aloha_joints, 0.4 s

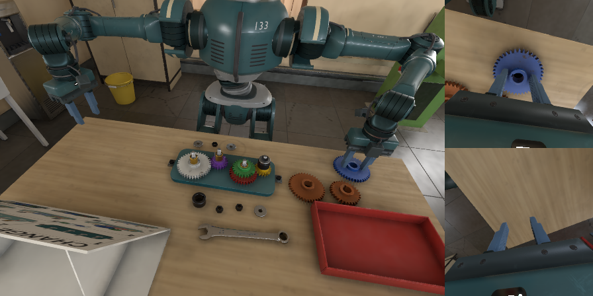R joints 88 85 -78 113 -86 99 -47, 365 -410 120, -1 0 -100, 97 -25 -1, 46. L joints 70 91 -80 123 -96 82 -149, 325 395 23, -1 0 -100, 3 100 0, 46. Torso joints 355. Base. Camera 822 56 502, -71 -10 -69, -16 99 3
[1.217, 1.580, -1.396, 2.149, -1.667, 1.428, -2.594, 0.42, 1.530, 1.481, -1.369, 1.981, -1.506, 1.726, -0.814, 0.42, 0.355, 0.000, 0.000, 0.000]

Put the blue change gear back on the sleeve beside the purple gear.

[1.220, 1.581, -1.392, 2.151, -1.663, 1.434, -2.593, 0.22, 1.530, 1.482, -1.369, 1.981, -1.506, 1.725, -0.814, 0.42, 0.355, 0.000, 0.000, 0.000]
